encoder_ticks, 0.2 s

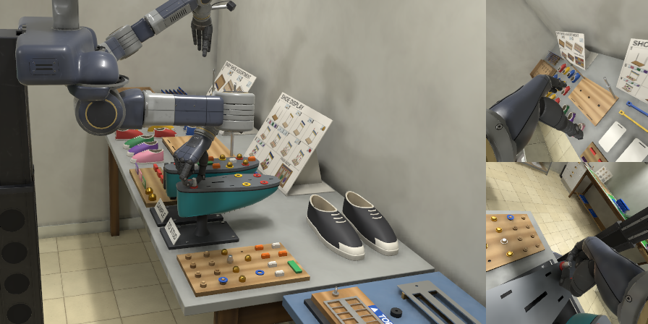R joints 1 87 -101 77 116 -108 -137, 345 -27 156, -3 -3 -100, -82 -57 4, 5, tips 17 32 106, 18 59 108, 7 45 62, -10 43 56, -22 42 51. L joints 56 100 -57 54 43 -104 53, 539 560 428, -1 0 -100, -34 -94 1, 96, tips 15 12 123, 21 -106 124, 4 -106 125, -13 -107 122, -28 -104 102. Torso joints 642. Base. Camera -42 -1451 753, 33 88 -33, 94 -33 6
2065,3041,895,2921,3364,818,485,5,17,32,106,18,59,108,7,45,62,-10,43,56,-22,42,51,2684,3187,1404,2663,2538,865,2652,96,15,12,123,21,-106,124,4,-106,125,-13,-107,122,-28,-104,102,642,0,0,2048

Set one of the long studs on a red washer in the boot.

2146,3019,911,2920,3429,901,664,0,18,40,102,20,49,103,7,44,63,-10,42,56,-21,41,51,2685,3183,1403,2669,2537,865,2655,96,15,12,123,21,-106,124,4,-106,125,-13,-107,122,-28,-104,102,645,0,0,2048
